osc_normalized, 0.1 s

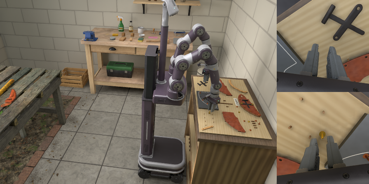R 345 -150 48, 0 -1 -100, -65 76 -1, 20. L 337 243 89, 0 0 -100, 65 76 0, 20. Base. Camera -7 -1654 1097, -12 84 -53, 99 15 1

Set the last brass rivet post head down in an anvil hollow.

[0.003, -0.001, -0.024, 0.000, 0.000, 0.000, 0.58, 0.000, 0.000, 0.000, 0.000, 0.000, 0.000, 0.57, 0.000, 0.000, 0.000]
